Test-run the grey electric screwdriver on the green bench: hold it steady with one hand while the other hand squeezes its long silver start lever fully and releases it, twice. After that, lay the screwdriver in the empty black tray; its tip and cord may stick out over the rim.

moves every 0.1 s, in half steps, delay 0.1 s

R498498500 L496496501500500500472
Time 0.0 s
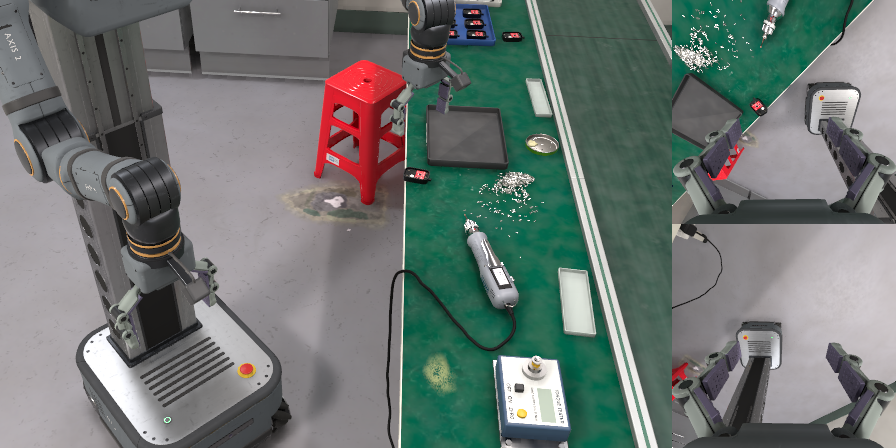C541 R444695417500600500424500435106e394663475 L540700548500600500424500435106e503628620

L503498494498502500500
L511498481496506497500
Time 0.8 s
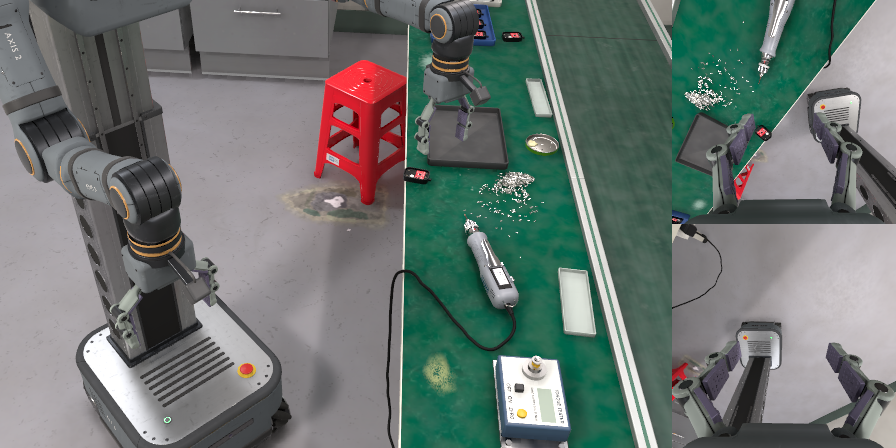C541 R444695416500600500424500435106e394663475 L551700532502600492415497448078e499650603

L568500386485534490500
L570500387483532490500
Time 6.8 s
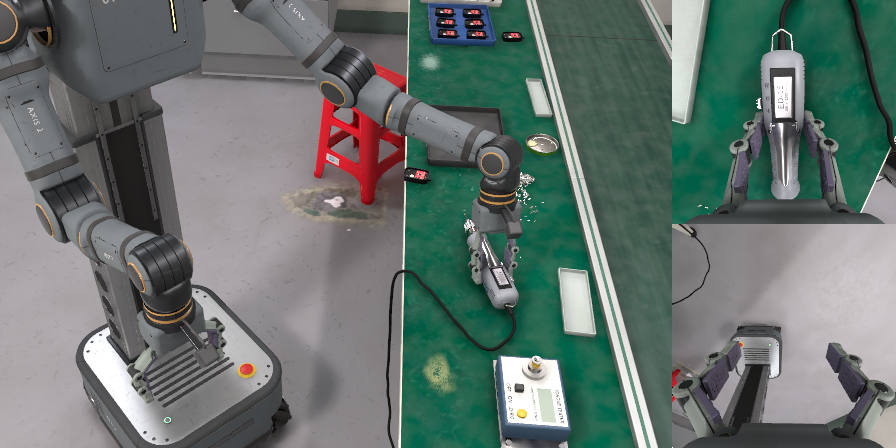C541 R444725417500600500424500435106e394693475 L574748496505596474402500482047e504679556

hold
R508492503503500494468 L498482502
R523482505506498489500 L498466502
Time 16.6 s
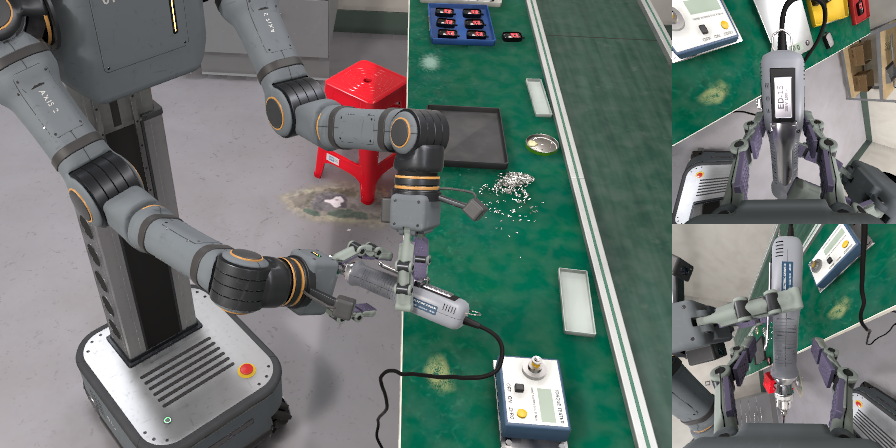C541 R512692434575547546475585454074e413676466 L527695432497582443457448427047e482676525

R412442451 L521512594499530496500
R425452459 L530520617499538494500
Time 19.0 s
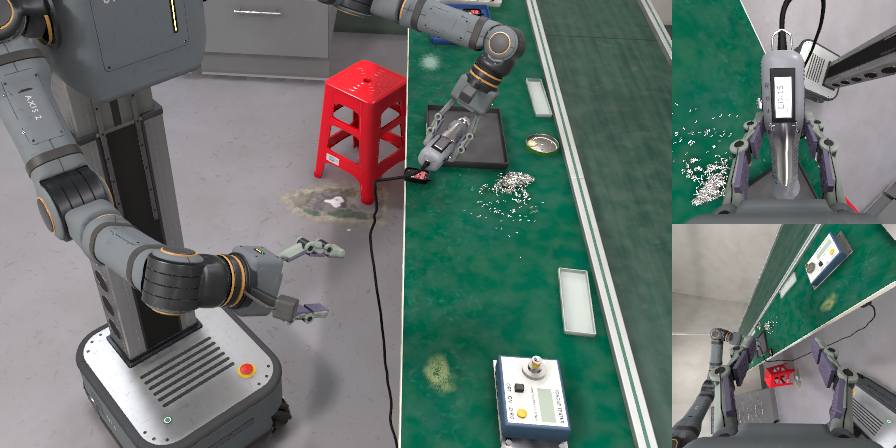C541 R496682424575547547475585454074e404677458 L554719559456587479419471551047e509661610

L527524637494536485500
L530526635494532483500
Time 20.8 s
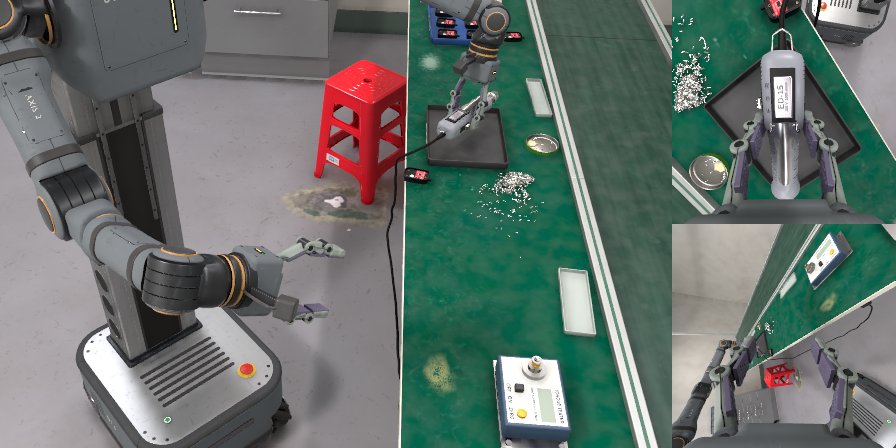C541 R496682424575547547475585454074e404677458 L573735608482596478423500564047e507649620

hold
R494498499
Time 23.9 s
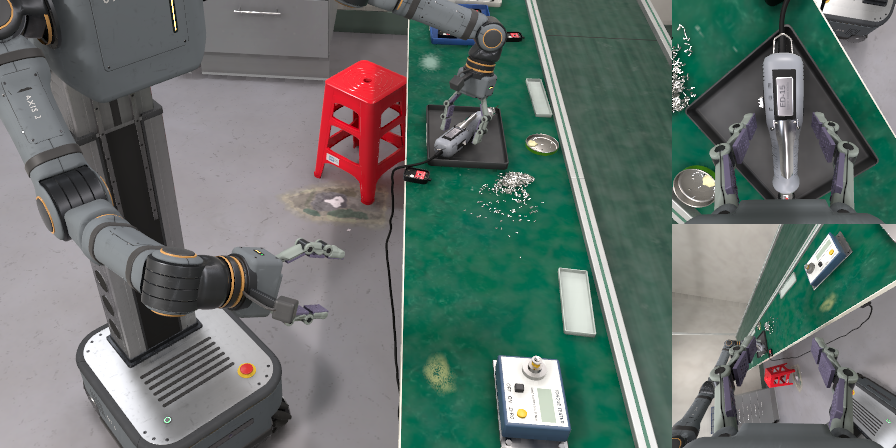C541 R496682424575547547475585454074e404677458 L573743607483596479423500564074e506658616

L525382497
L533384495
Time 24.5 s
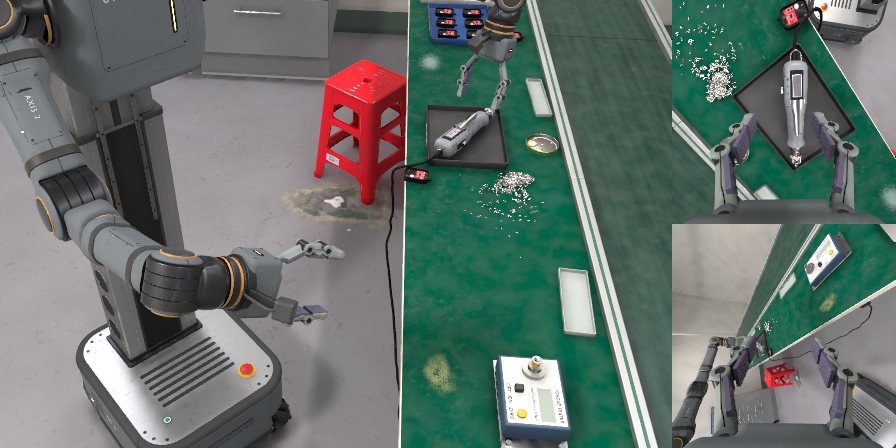C541 R496682424575547547475585454074e404677458 L580720606483596479423500564074e510644619

hold
hold
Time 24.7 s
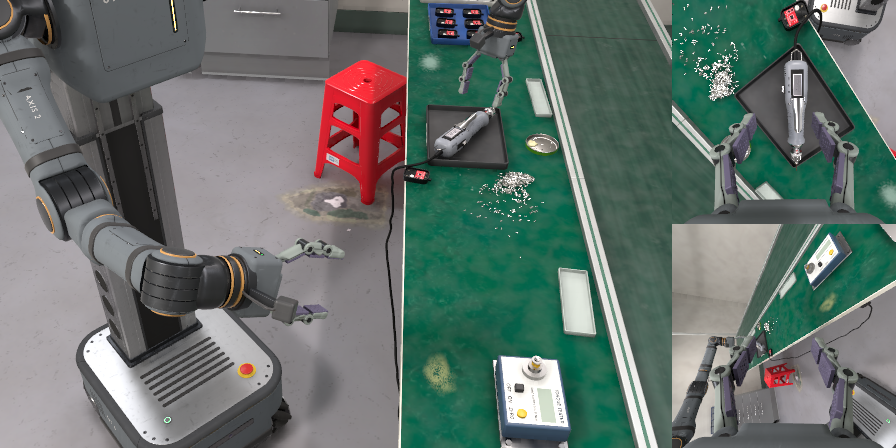C541 R496682424575547547475585454074e404677458 L580719607483596479423500564074e510644618

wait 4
L496496501
hold
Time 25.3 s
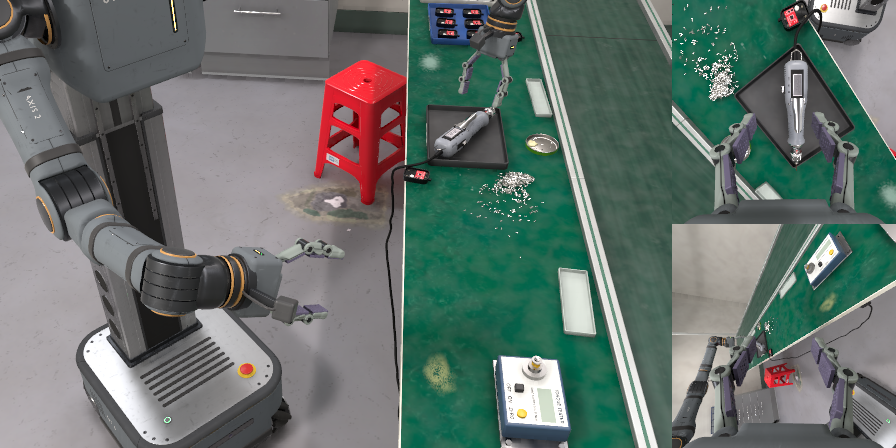C541 R496682424575547547475585454074e404677458 L580719607483596479423500564074e510644618

hold
hold
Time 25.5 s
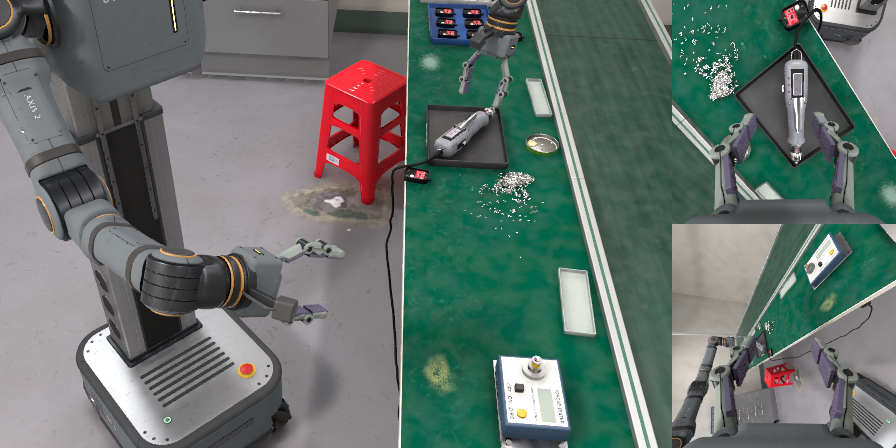C541 R496682424575547547475585454074e404677458 L580719607483596479423500564074e511644618

hold
hold
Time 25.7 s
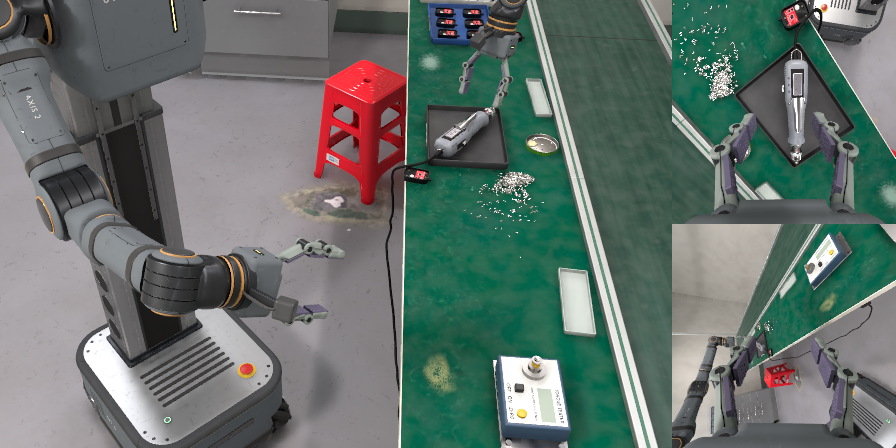C541 R496682424575547547475585454074e404677458 L580719607483596479423500564074e510645618

hold
hold
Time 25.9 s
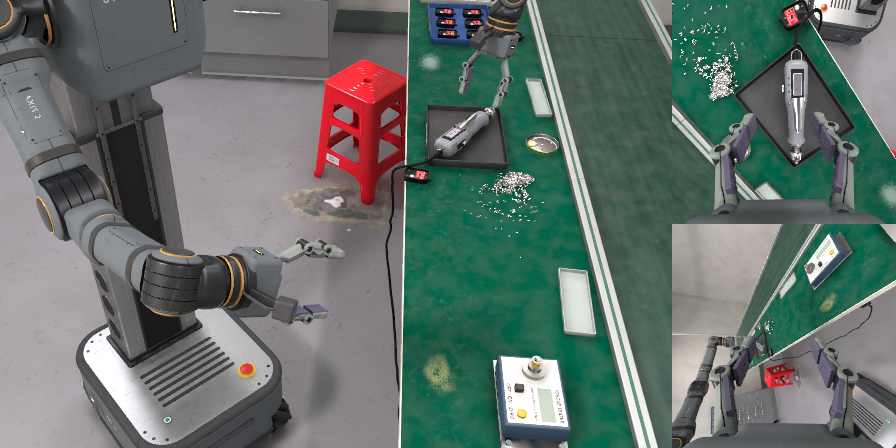C541 R496682424575547547475585454074e404677458 L580719607483596479423500564074e510645618

hold
hold
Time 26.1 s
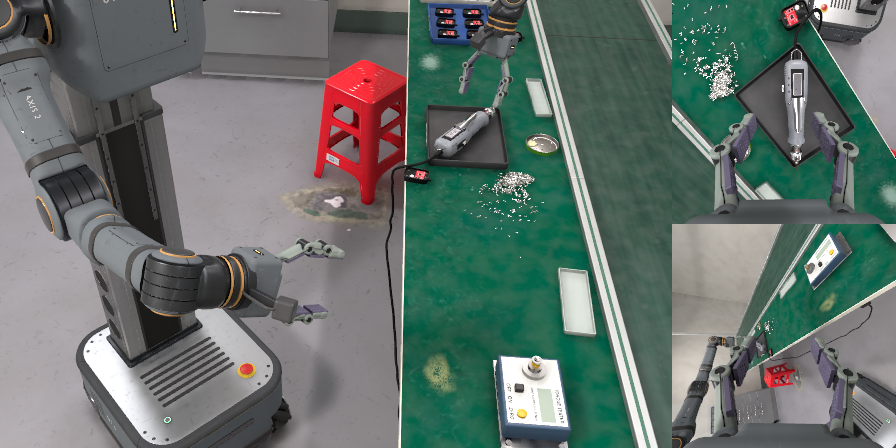C541 R496682424575547547475585454074e404677458 L580719607483596479423500564074e511645618

hold
hold
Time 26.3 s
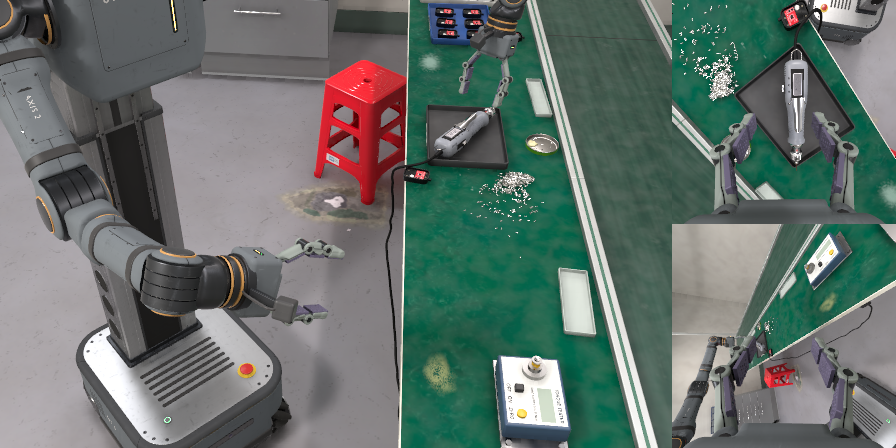C541 R496682424575547547475585454074e404677458 L580719607483596479423500564074e511645618

done
